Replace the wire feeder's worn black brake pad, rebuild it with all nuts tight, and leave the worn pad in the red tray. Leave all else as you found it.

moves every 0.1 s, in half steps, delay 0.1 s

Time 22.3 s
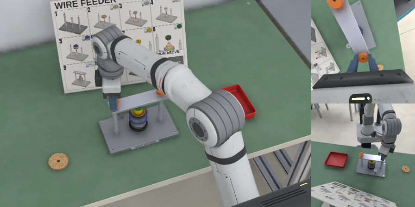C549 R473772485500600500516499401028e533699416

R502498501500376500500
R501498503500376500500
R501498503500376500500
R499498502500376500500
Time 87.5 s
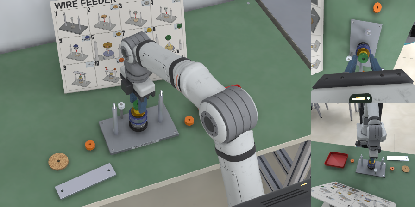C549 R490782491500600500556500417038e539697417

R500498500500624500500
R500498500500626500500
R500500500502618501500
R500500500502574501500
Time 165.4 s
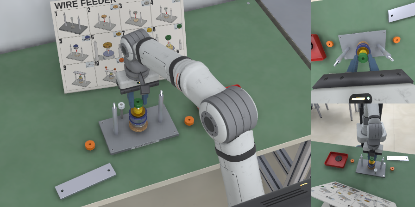C549 R490780492500600500406500466029e539697417

R500508500
hold
hold
R500500500
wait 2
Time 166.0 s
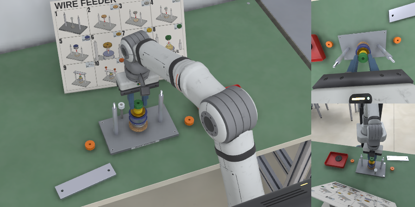C549 R490781491501600500406500466029e539697417

hold
R500502500500548500500
R500502500500598500500
R500502500500624500500
R500502500500626500500
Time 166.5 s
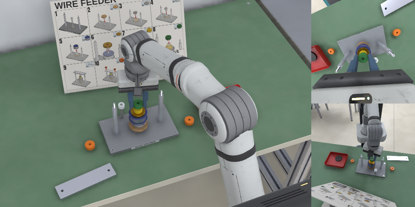C549 R490781491500600499400500498029e539697418

R500502500500626500500
R500502500500626500500
R500502500500626500500
R500502500500624500500
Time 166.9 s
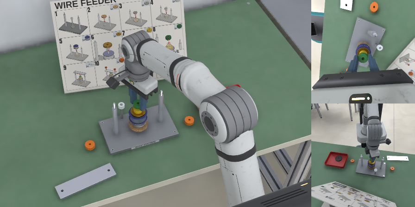C549 R490781491500600499436501577029e539697417

R498502499501624498500
R498502499501626498500
R498502499500626500500
R498502499500626500500
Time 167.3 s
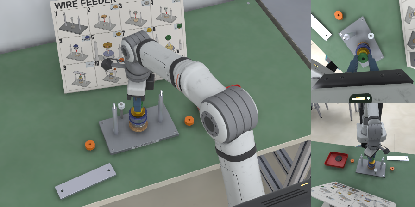C549 R490781491500600500519500598029e539697417

R498502499500624500500
R497502501500624500500
R497502501500624500500
R497502501500626500500
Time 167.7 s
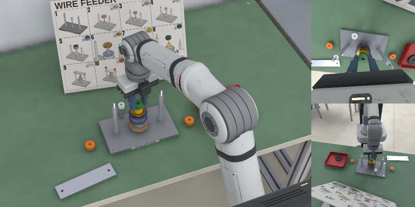C549 R490781491500600499589500546029e539697417

R497502501500626500500
R497502501501624498500
R499502502500624500500
R499502502500624500500
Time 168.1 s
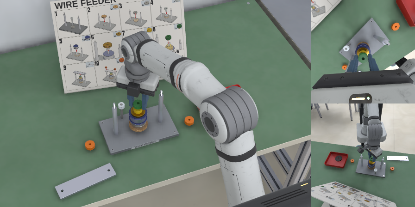C549 R490781491500600500595500470029e539697417

R499502502500624500500
R499502502500624500500
R499502502498626499500
R499502502500626500500
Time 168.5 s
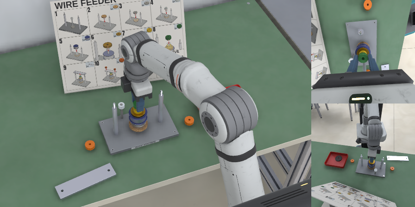C549 R490782491500600500526500403029e539697417

R499502502500624500500
R501502503500616500500
R499502502500576500500
hold
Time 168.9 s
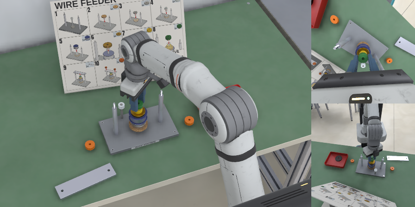C549 R490782491500600500451500413029e539697417

hold
R500502500500500500500
hold
hold
R500502500498450499510
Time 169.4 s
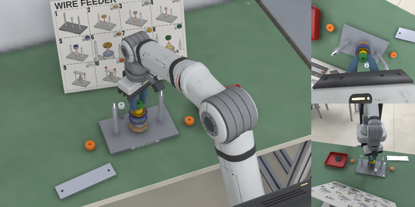C549 R490782491500600500432500427029e539697417

R500500500500400500508
R500500500500374500500
R500500500500372500500
R500500500500374500500
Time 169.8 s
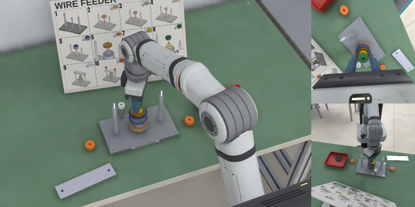C549 R490782491500600500493500400037e539697417

R501498498500376500500
R501498498498376499500
R500500500498376499500
R499500502499376502500
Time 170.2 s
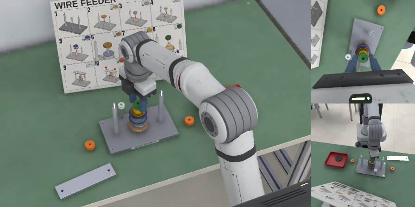C549 R490781491500600500565500424037e539697417

R502500501499376502500
R503498499500376500500
R500500500500374500500
R498500499500374500500
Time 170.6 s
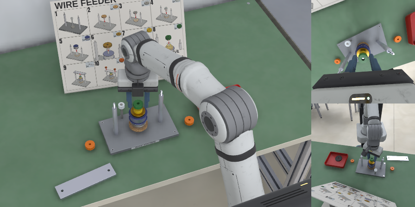C549 R490782491500600500599500514037e539697417

R500500500500376500500
R500500500500376500500
R500500500500376500500
R500500500500376500500
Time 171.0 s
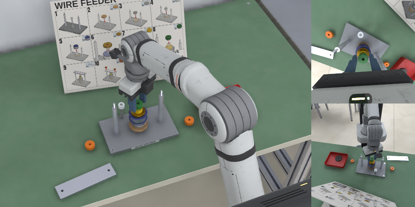C549 R490782491500600500560500580037e539697417

R500498500500376500500
R500498500500376500500
R501500498500376500500
R501500498500374500500
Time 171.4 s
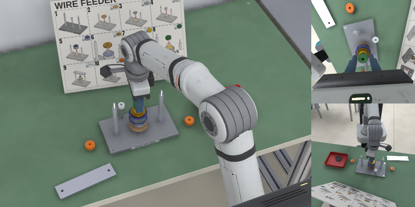C549 R490782491500600500465501594037e539697417

R500500500500374500500
R500500500499376502500
R500500500499376502500
R502498501500376500500
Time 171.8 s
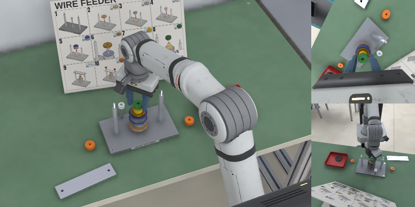C549 R490782491500600499405500531037e539697417

R500498500500384500500
R500500500500424500500
hold
hold
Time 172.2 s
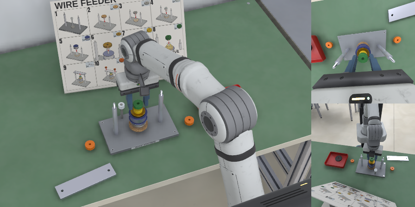C549 R490782491500600499406500465037e539697418

hold
R500500500500550500481
R500500500500600500500
R500500500500622500500
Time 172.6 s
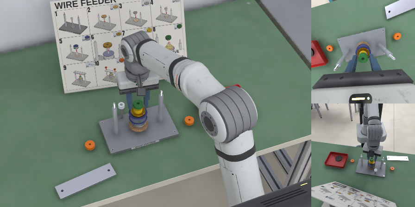C549 R490782491500600499401500487033e539697418

R498500499500624500500
R498500499500624500500
R498500499500624500500
R498500499501626498500
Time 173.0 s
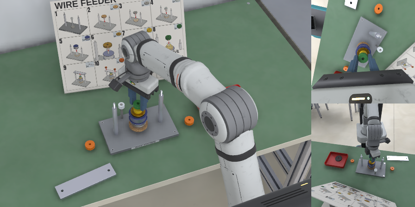C549 R490782491500600499427500569029e539697418

R498500499501626498500
R498500499500624500500
R498500499500624500500
R497500501500624500500
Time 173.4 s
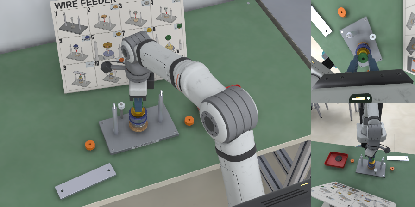C549 R490782491500600500508500600029e539697417

R497500501500624500500
R497500501500626500500
R497500501500626500500
R499500502500624500500
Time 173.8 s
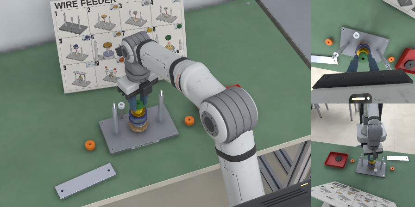C549 R490782491500600499576500565029e539697417

R499500502500624500500
R499500502500624500500
R499500502500626500500
R499500502500626500500
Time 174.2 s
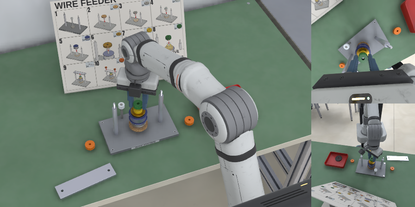C549 R490782491500600500595500470029e539697417

R499500502500624500500
R501500503500624500500
R502500501500624500500
R502500501498624499500
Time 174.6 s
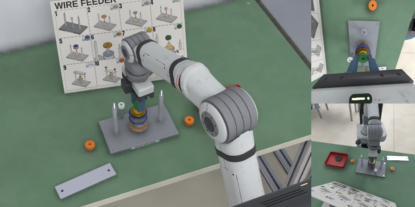C549 R490782491500600500536500407029e539697417

R502500501498626499500
R502500501498626499500
R500500500498616499500
R500500500498574499500
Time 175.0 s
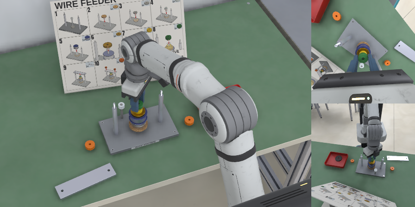C549 R490782491500600500460500408029e539697417

R500500500500530500500
hold
hold
hold
hold
